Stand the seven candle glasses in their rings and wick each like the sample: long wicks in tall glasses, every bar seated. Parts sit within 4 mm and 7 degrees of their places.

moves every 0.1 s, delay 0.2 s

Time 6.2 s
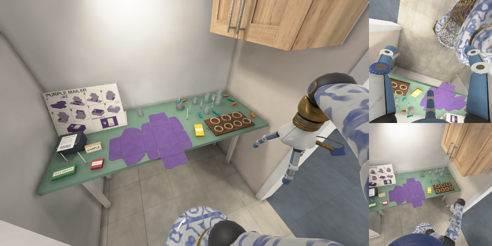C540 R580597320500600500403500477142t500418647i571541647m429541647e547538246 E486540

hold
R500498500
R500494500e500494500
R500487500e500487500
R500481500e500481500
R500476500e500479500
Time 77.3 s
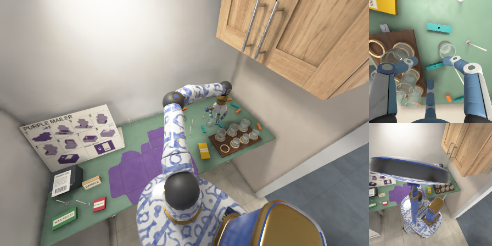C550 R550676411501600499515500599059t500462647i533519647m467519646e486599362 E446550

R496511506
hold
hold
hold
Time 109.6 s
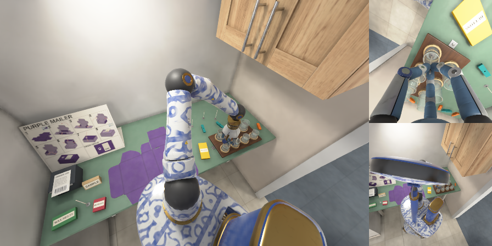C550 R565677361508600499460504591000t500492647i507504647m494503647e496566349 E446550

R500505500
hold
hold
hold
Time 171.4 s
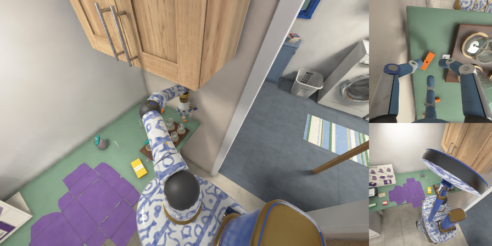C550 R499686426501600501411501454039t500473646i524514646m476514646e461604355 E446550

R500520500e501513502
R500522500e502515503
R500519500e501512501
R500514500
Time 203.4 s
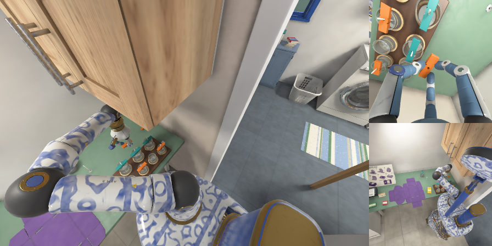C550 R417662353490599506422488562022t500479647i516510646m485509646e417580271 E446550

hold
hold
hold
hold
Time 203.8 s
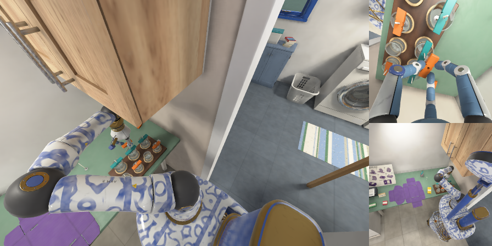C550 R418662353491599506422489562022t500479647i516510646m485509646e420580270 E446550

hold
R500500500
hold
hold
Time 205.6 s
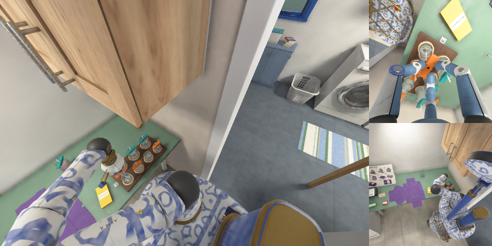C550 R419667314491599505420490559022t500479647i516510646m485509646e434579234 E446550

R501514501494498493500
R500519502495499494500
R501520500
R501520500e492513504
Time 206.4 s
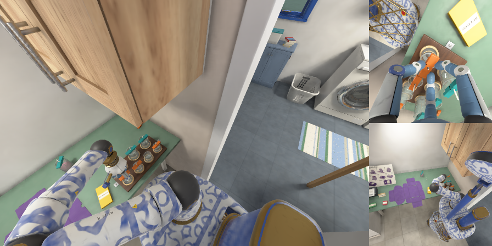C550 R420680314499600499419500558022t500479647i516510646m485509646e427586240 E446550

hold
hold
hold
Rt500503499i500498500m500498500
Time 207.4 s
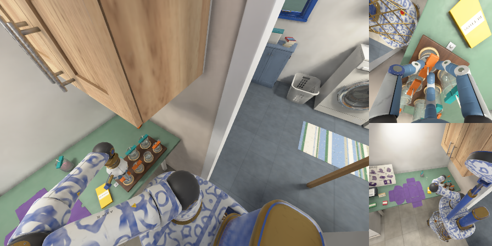C550 R419682314498600499419499558026t500477648i517511646m483511646e426587240 E446550

Rm494503500
Ri504502500
hold
hold
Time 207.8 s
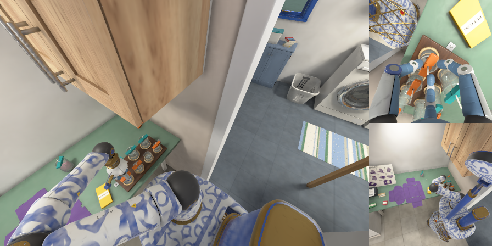C550 R419681314498600499419499558037t500472647i522514646m478514646e426587240 E446550

Ri501500500
R500495500
R500486500
R497479500e506491497
R490476500e506492496
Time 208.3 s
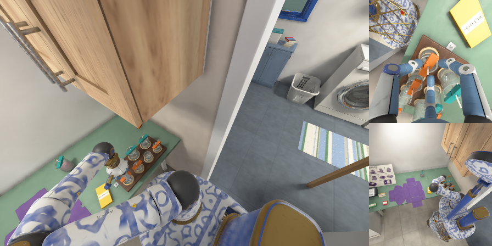C550 R419679314498600499419499558039t500472647i524514646m477514646e427585240 E446550

R475479500e503496499
R459485501500500499500e497502503
R447493503e491508509
R440500506e485514516
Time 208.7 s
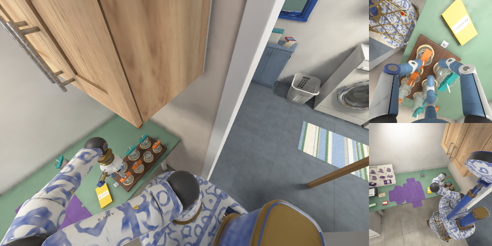C550 R409670314499600499419500558039t500472647i524514646m477514646e428583239 E446550

R437504509e482518522
R436506513501500501500e481520527
R437506516e481520533
R439505519e481521540
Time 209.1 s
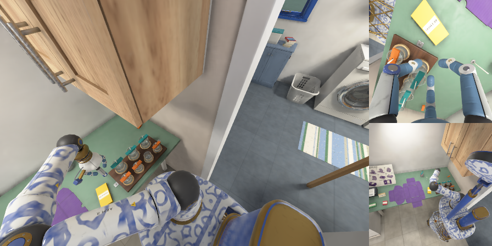C550 R387671317500600499419501558039t500472647i524514646m477514646e421591248 E446550

R442505521500500501500e482521547
R446506522e486521550
R456505521e491518546
R469503517
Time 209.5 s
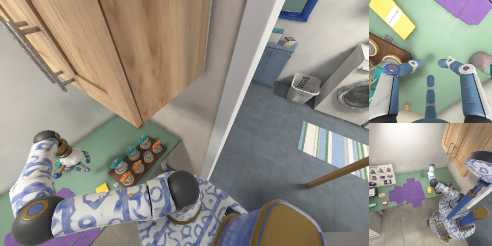C550 R362673325501600500419501558039t500472647i524514646m477514646e414600267 E446550

R481502510
R491501504
hold
hold
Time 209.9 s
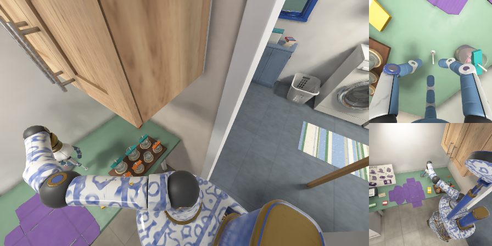C550 R350674331500600500419500558039t500472647i524514646m477514646e413604279 E446550

R500500501
hold
R500506501t500505500i496497500m504497500
R500517501t500508500i494497500m506496500
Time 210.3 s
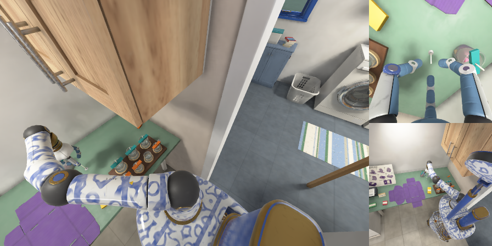C550 R350674331499600500419500558039t500472647i524514646m477514646e413604279 E446550

R500524501t500503499i496498499m504497499
R500524501t500501500i499500500m501500500
R500517501t500504500i497498500m503498500
R500508501t500504501i497498501
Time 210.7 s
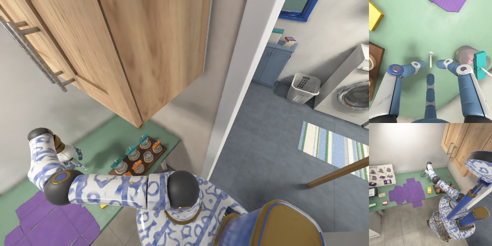C550 R350681331499600500419500558028t500478646i519511646m481511646e412608280 E446550

Rt500504500
Rt500503499i496498499m504498499
Rt500501500i499499500m501500501
Rt500504500i496497500m503498501
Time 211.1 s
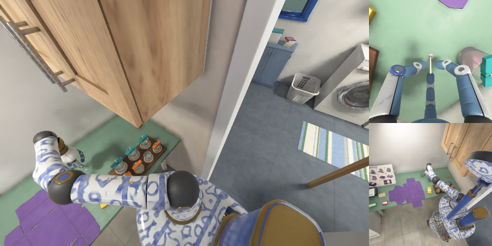C550 R350685331499600500419500558021t500482647i516510647m484509646e412609280 E446550

Rm503498500
Rt500505500i496498500m505497500
Rt500505500i495498500m505497500
Rt500505500i495498500m504498500
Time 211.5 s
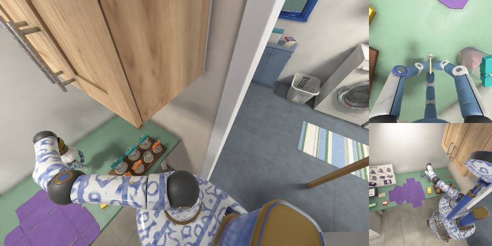C550 R350685331499600500419499558013t500486646i513507647m487507647e412609280 E446550

Rt500505500i495497500m505497500
Rt500505500i495497500m505497500
Rt500505500i495497500m505497500
Rt500502498i496498497m504498497
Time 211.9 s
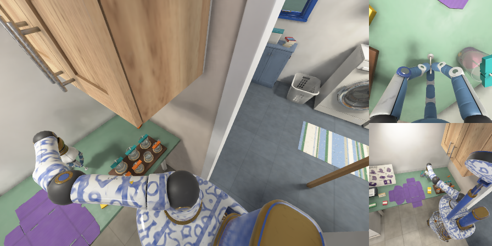C550 R350685331499600500419499558002t500492647i508505647m492505647e412609280 E446550

Ri496497496
R500499500
R500496500i497498498
R502489500
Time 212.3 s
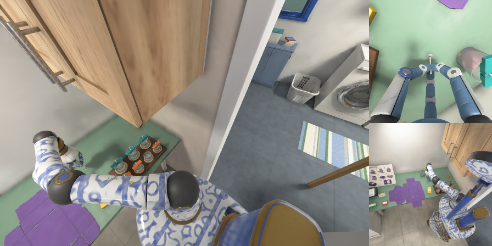C550 R350685331499600500419500558000t500492646i507504647m493504647e412609280 E446550

R504480500e501492493
R513470502
R526461504
R540458506
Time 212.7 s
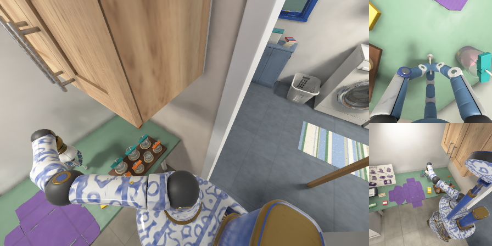C550 R351679331499600500419499558000t500492646i507504646m493504646e413604277 E446550

R554463508
R562472510e511472473
R566481511
R568486511
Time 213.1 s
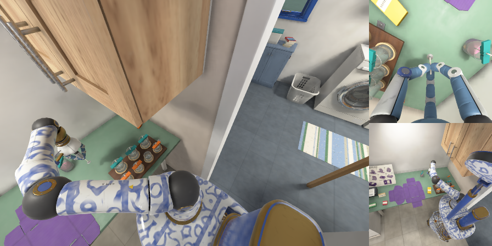C550 R370663334498600500419498558000t500492646i507504646m493504646e416590266 E446550

R570490511e510480488
R571493511m502498499e508484493
R570495511e507485498
R571496512501501498500e507484504
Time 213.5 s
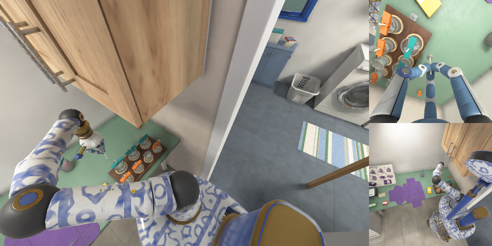C550 R401658339498600500419498558000t500492646i507504646m493504646e421581261 E446550

R571498512e505486510
R567504511e502489515
R560512510e500493521
R547519507e498499522
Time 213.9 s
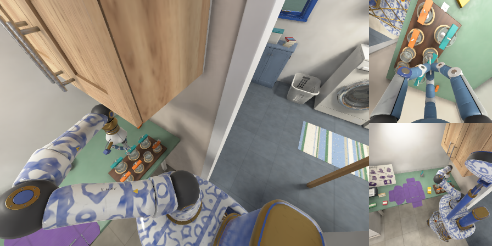C550 R430657343499600501419498559000t500492646i507504646m493503646e423575264 E446550

R529522504e495506517
R513518502
R504510501500500499500
hold
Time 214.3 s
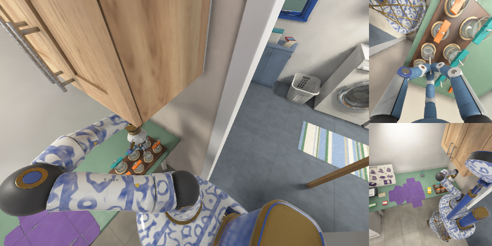C550 R443664345499600501419499559000t500492646i507504646m493503646e422575271 E446550

hold
hold
hold
R501510500501500501500
R501521499502500502500
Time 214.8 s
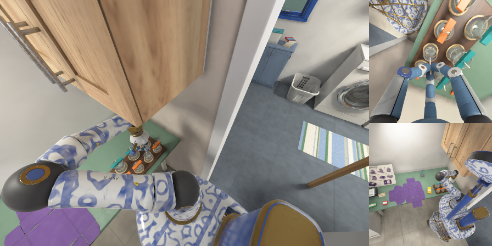C550 R444666345500600501419500559000t500492646i507504646m493503646e421576272 E446550

R500529500502500502500e494512506
R500530500e492516507
R500524500m504499498
R501515500
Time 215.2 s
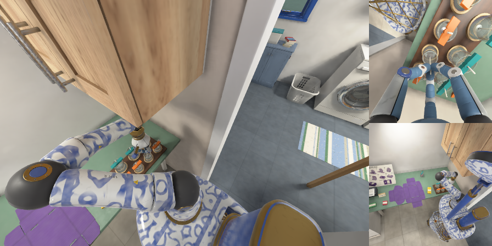C550 R444676345498600503419497559000t500492646i507504646m493503646e419580274 E446550

R501507500
hold
hold
R500499500i497499499m502499499
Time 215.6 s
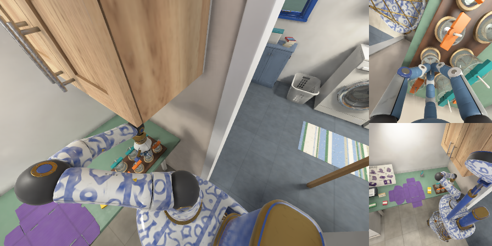C550 R444680345498600503419497559000t500492646i507504646m493504646e418582276 E446550

Rt500501500i499500500m501500500
R500499500t500499500i501500500m499500500
R500498500t500498500i501500500m499501500
R499490502t500498500i502501500m498501500
R498480505500499500500t500497500i502501500m498501500
R493470516500498500500t500494500i505503500m495503500e505489503
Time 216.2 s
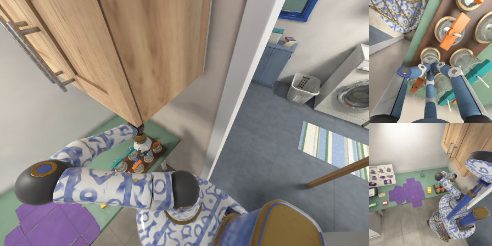C550 R444679346498600503419497559003t500490646i508505647m492505647e419581275 E446550

R487466529500496500500t500489500i510506500m490506500e503492513
R481472544500494499500t500485500i514508500m486508500e501499530
R476481556499493499500e499506542
R473492563499492499500e499514551
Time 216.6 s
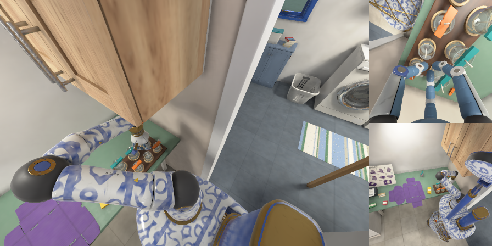C550 R440667354498600503417497555019t500482646i515508647m485508646e420578281 E446550

R472500564500492500500e501518554
R472506565501492500500i501501500e505522556
R473510564500492501500e510526558
R473517563500491501500e514533559
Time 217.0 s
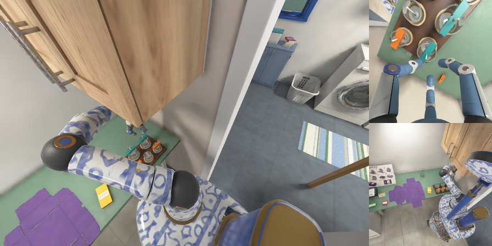C550 R428665383500600501410500545039t500473646i524514647m476514647e421585303 E446550

R474524560500492501500
R477533551501493501500
R482539541501495501500
R489537524501497502500
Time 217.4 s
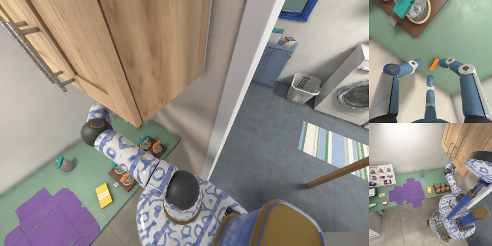C550 R418672405501600500406501535039t500473646i524514647m476514647e429600328 E446550

R495530511501498502500
R497517503
hold
hold
